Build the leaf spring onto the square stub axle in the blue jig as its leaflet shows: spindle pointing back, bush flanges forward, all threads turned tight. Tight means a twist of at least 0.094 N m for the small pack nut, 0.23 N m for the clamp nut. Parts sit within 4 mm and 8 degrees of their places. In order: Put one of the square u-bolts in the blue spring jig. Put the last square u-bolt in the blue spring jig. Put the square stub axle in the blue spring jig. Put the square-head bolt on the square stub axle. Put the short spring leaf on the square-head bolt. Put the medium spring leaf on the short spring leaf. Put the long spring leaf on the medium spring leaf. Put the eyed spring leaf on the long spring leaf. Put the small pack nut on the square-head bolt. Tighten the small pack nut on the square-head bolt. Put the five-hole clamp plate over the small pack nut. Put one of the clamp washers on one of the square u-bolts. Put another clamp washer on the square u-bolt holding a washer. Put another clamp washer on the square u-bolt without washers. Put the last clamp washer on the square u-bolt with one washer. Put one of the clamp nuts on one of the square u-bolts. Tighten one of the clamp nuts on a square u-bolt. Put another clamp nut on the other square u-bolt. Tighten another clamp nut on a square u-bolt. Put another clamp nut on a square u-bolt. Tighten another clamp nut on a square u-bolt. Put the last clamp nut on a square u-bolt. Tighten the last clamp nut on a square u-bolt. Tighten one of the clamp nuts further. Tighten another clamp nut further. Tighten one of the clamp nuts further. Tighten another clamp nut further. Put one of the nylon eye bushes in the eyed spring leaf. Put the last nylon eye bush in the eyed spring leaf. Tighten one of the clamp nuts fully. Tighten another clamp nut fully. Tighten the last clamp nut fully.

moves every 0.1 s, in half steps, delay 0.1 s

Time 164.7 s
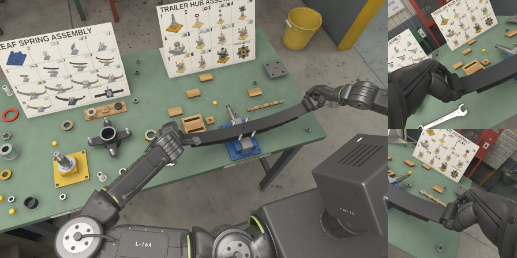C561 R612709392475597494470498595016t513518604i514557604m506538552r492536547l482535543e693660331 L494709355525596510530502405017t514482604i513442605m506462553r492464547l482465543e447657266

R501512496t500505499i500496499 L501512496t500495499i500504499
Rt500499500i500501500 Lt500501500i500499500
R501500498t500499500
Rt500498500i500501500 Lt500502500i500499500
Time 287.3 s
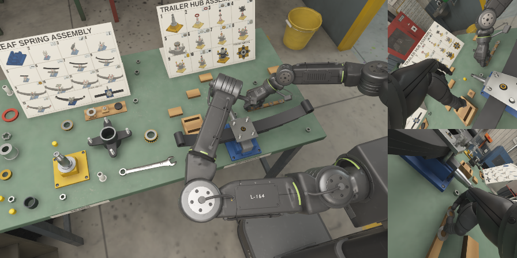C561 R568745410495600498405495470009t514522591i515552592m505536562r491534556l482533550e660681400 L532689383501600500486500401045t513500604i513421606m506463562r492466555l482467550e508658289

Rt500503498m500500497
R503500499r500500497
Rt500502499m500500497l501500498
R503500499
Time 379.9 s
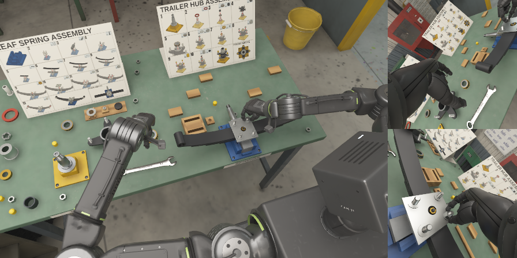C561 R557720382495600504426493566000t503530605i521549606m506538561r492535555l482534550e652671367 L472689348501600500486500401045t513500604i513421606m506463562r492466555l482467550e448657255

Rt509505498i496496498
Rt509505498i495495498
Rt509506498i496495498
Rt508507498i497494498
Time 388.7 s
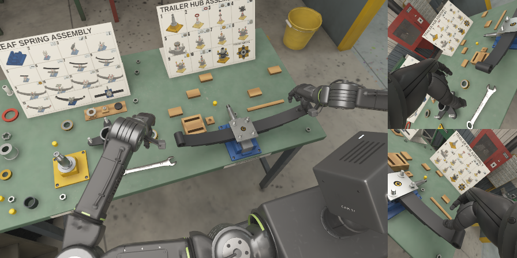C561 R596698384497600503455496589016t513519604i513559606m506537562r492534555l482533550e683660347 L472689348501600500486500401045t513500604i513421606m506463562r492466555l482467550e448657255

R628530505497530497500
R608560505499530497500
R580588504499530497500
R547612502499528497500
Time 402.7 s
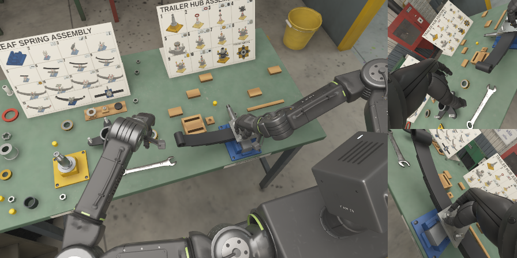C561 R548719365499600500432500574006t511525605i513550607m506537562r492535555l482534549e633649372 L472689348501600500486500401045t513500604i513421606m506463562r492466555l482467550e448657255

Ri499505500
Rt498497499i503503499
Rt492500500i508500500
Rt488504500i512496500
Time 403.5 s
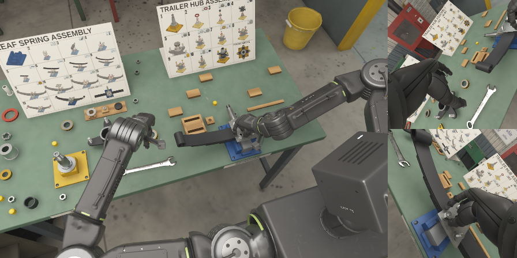C561 R548719365499600500432500574006t501525605i525550606m506537562r492535555l482534549e633649372 L472689348501600500486500401045t513500604i513421606m506463562r492466555l482467550e448657255

Rt508506500
Ri496496498
Rt507504499i496496498
Rt507504499i496496498
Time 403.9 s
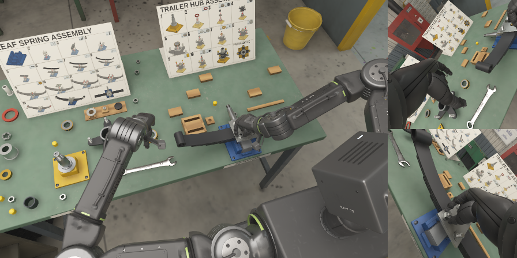C561 R548719365499600500432500574000t503529605i522546606m506537562r492535555l482534549e633649372 L472689348501600500486500401045t513500604i513421606m506463562r492466555l482467550e448657255

Rt508504498i496496498
Rt508505498i495495498
Rt508506498
Rt508507498i496494498
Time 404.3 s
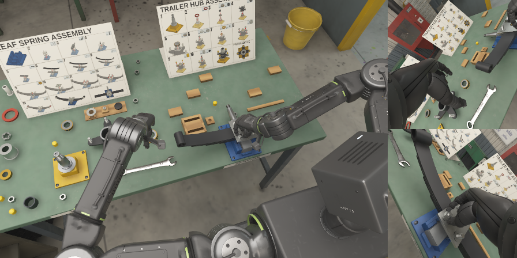C561 R548719365499600500432500574003t506526605i519548606m506537562r492535555l482534549e633649372 L472689348501600500486500401045t513500604i513421606m506463562r492466555l482467550e448657255

Rt507507498
Rt504500500i498501500
Rt503498500i499503500
Rt502496500i499505500
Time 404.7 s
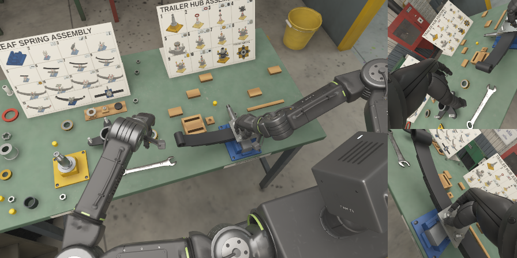C561 R548719365499600500432500574006t512524605i513550606m506537562r492535555l482534549e633649372 L472689348501600500486500401045t513500604i513421606m506463562r492466555l482467550e448657255

Rt499497500i500504500
Rt494498500i506502500
Rt489502500i511498500
Rt488506500i512494500
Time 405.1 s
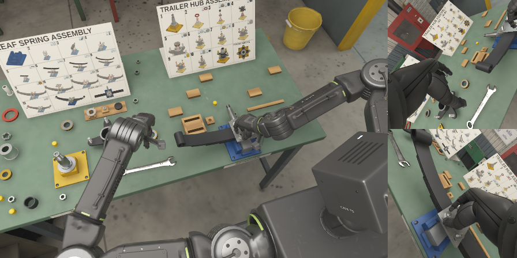C561 R548719365499600500432500574012t512521605i514555606m506537562r492535555l482534549e633649372 L472689348501600500486500401045t513500604i513421606m506463562r492466555l482467550e448657255

Rt492507500i507493500
Rt499508500i500492499
Rt505509499i496492498
Rt507508499i495492498
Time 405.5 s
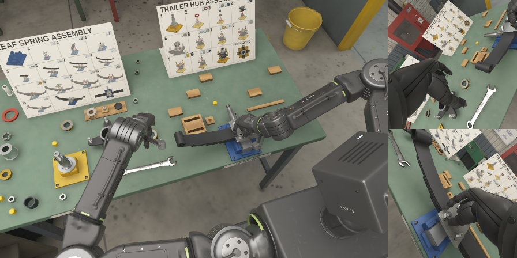C561 R548719365499600500432500574003t500527605i525548606m506537562r492535555l482534549e633649372 L472689348501600500486500401045t513500604i513421606m506463562r492466555l482467550e448657255

Rt507504500i496495499
hold
Rt507503499i496496498
Rt508504499i496496498
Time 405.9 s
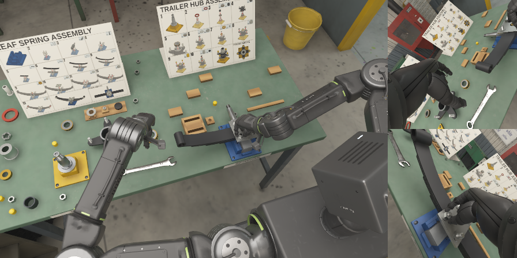C561 R548719365499600500432500574000t503529605i522546606m506537562r492535555l482534549e633649372 L472689348501600500486500401045t513500604i513421606m506463562r492466555l482467550e448657255

Rt509505498i495496497
Rt509505499i495495498
Rt509506498i496494498
hold
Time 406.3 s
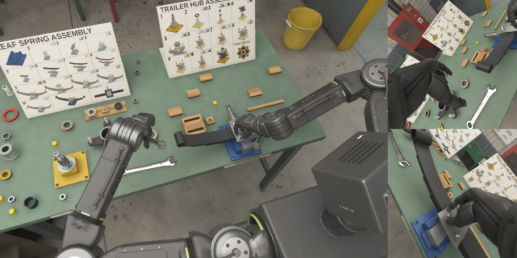C561 R548719365499600500432500574004t508526605i517549606m506537562r492535555l482534549e633649372 L472689348501600500486500401045t513500604i513421606m506463562r492466555l482467550e448657255

Rt506508498i499493498
Rt503499500i499502500
Rt502496500i499505500
Rt500496500
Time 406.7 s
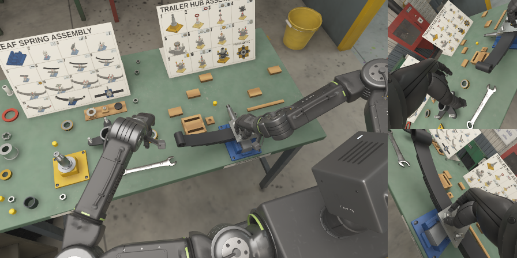C561 R548719365499600500432500574006t512525605i513550606m506537562r492535555l482534549e633649372 L472689348501600500486500401045t513500604i513421606m506463562r492466555l482467550e448657255

Rt496497500i503503500
R503500499t490501500i508499500
Rt488505500i512496500
Rt490507499i509494499
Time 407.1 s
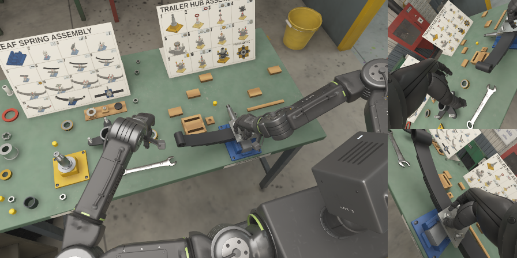C561 R548719365499600500432500574012t511521605i514554606m506537562r492535555l482534549e633649372 L472689348501600500486500401045t513500604i513421606m506463562r492466555l482467550e448657255

Rt497507499i504493499
Rt503508499i498492498
Rt506508499i495491498
Rt507505500i496494499
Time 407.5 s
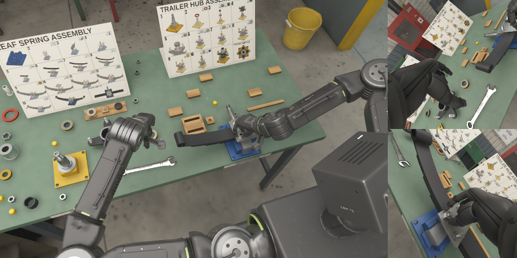C561 R548719365499600500432500574001t501528605i524547606m506537562r492535555l482534549e633649372 L472689348501600500486500401045t513500604i513421606m506463562r492466555l482467550e448657255

Ri496496499
Rt507504500
Rt508504499i496496498
Rt508504499i495496498
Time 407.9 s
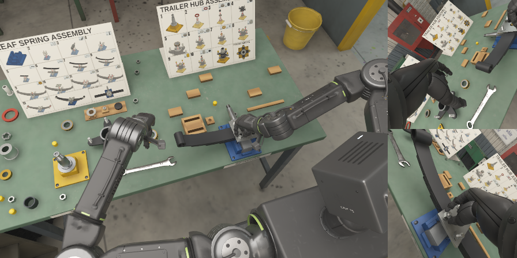C561 R548719365499600500432500574001t503528605i521547606m506537562r492535555l482534549e633649372 L472689348501600500486500401045t513500604i513421606m506463562r492466555l482467550e448657255

Rt509505499
Rt509506499i496495498
Rt508507498i497494498
Rt507507498
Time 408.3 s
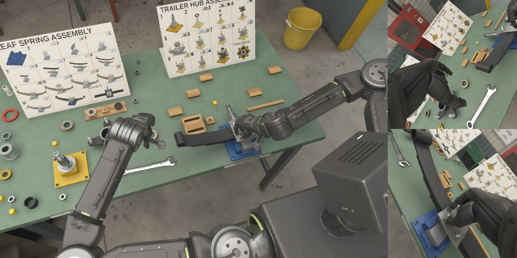C561 R548719365499600500432500574005t508526605i516550606m506537562r492535555l482534549e633649372 L472689348501600500486500401045t513500604i513421606m506463562r492466555l482467550e448657255

Rt504499500i498500500
Rt502497500i498503500
Rt502496500i499505500
Rt498497499i501503499
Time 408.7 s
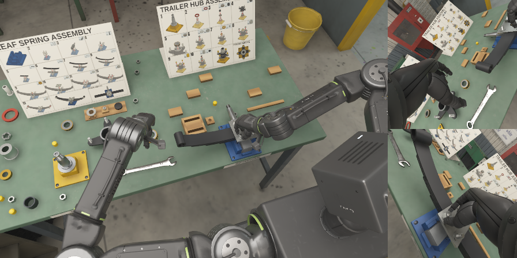C561 R548719365499600500432500574008t513524605i513551607m506537562r492535555l482534549e633649372 L472689348501600500486500401045t513500604i513421606m506463562r492466555l482467550e448657255

Rt493499500i507501500
Rt488503500i511497500
Rt488506500i511495500
Rt493507500i506493500
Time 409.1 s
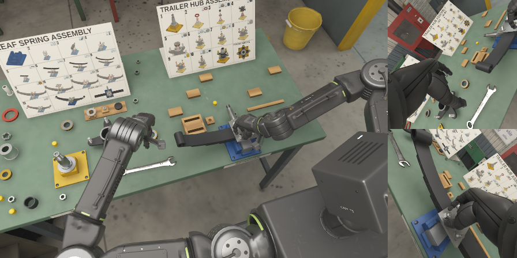C561 R548719365499600500432500574011t507521605i519554606m506537562r492535555l482534549e633649372 L472689348501600500486500401045t513500604i513421606m506463562r492466555l482467550e448657255

Rt501508499i500493499
Rt506509499i496491498
Rt507508499i495492498
Rt507504500i496495499
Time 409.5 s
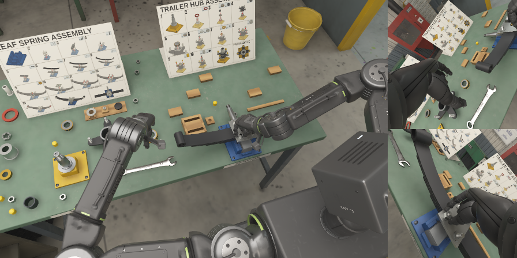C561 R548719365499600500432500574000t501529605i524546606m506537562r492535555l482534549e633649372 L472689348501600500486500401045t513500604i513421606m506463562r492466555l482467550e448657255

hold
Rt508503499i496496498
Rt508504499i495496498
Rt509504498i495496497
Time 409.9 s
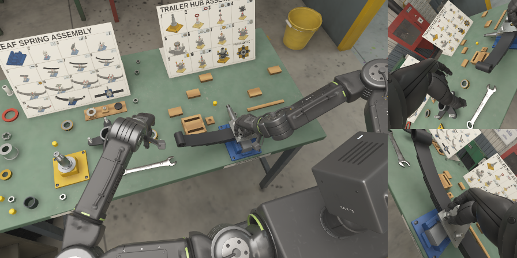C561 R548719365499600500432500574001t504528605i521547607m506537562r492535555l482534549e633649372 L472689348501600500486500401045t513500604i513421606m506463562r492466555l482467550e448657255

Ri495495497
Rt508506498i496494498
Rt507507498
hold
